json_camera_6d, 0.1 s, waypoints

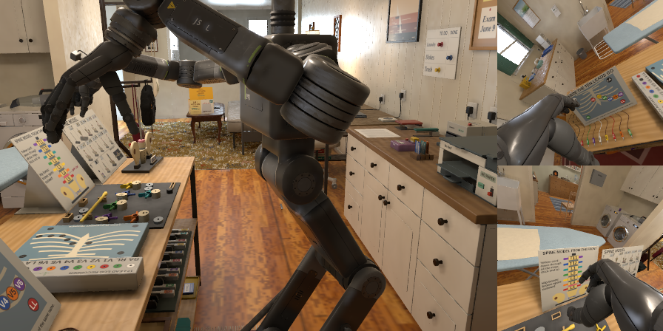R -583 -181 1400, -19 98 3, -77 -16 61, 32, tips 15 15 125, 15 78 125, 6 44 74, -10 40 66, -21 39 60. L -243 -56 653, 3 97 25, 95 -11 28, 96, tips 15 12 123, 21 -106 124, 4 -106 125, -13 -107 122, -28 -104 102. Base. Camera 1297, -2 -96 -27
{"right": {"position": [-0.583, -0.181, 1.400], "rotation": [-0.605, -0.092, -0.791, -0.775, -0.163, 0.611], "gripper": 0.032, "thumb": [0.015, 0.015, 0.125], "index": [0.015, 0.078, 0.125], "middle": [0.006, 0.044, 0.074], "ring": [-0.010, 0.040, 0.066], "little": [-0.021, 0.039, 0.060]}, "left": {"position": [-0.243, -0.056, 0.653], "rotation": [-0.300, -0.231, 0.926, 0.953, -0.108, 0.282], "gripper": 0.096, "thumb": [0.015, 0.012, 0.123], "index": [0.021, -0.106, 0.124], "middle": [0.004, -0.106, 0.125], "ring": [-0.013, -0.107, 0.122], "little": [-0.028, -0.104, 0.102]}, "base": [0.000, 0.000, 0.000]}

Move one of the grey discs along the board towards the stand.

{"right": {"position": [-0.579, -0.154, 1.400], "rotation": [-0.656, -0.089, -0.749, -0.730, -0.175, 0.660], "gripper": 0.031, "thumb": [0.015, 0.014, 0.125], "index": [0.015, 0.078, 0.125], "middle": [0.006, 0.043, 0.074], "ring": [-0.010, 0.040, 0.066], "little": [-0.021, 0.039, 0.060]}, "left": {"position": [-0.243, -0.056, 0.653], "rotation": [-0.299, -0.233, 0.925, 0.954, -0.104, 0.282], "gripper": 0.096, "thumb": [0.015, 0.012, 0.123], "index": [0.021, -0.106, 0.124], "middle": [0.004, -0.106, 0.125], "ring": [-0.013, -0.107, 0.122], "little": [-0.028, -0.104, 0.102]}, "base": [0.000, 0.000, 0.000]}
